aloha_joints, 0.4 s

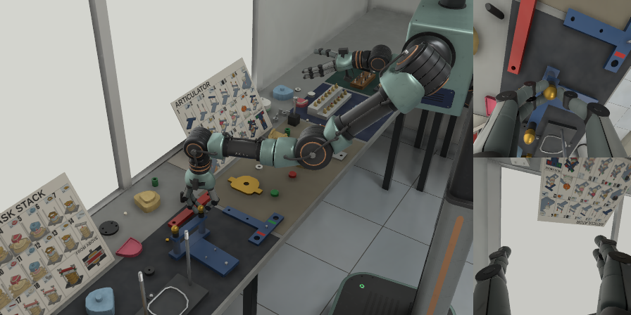R joints -30 9 138 0 -32 -89, 475 -245 1134, 97 4 -25, -7 99 -12, 126, tips 0 -75 146, 12 74 147, -12 74 147. L joints 38 16 50 13 -88 -5, 595 385 919, 0 0 -100, -100 -9 0, 9, tips 0 13 145, 12 -13 146, -12 -13 146. Torso joints 867. Base. Camera -12 1476 2019, 33 -73 -59, -91 -41 0
[0.662, 0.274, 0.864, 0.219, -1.541, -0.088, 0.08, 0.000, 0.013, 0.145, 0.012, -0.013, 0.146, -0.012, -0.013, 0.146, -0.526, 0.150, 2.405, -0.008, -0.552, -1.554, 1.00, 0.000, -0.075, 0.146, 0.012, 0.074, 0.147, -0.012, 0.074, 0.147, 0.867, 0.000, 0.000, 0.000]

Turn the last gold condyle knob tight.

[0.666, 0.276, 0.859, 0.216, -1.538, -0.980, 0.00, 0.000, -0.007, 0.134, 0.012, 0.003, 0.139, -0.012, 0.003, 0.139, -0.526, 0.150, 2.405, -0.008, -0.552, -1.554, 1.00, 0.000, -0.075, 0.146, 0.012, 0.074, 0.147, -0.012, 0.074, 0.147, 0.867, 0.000, 0.000, 0.000]
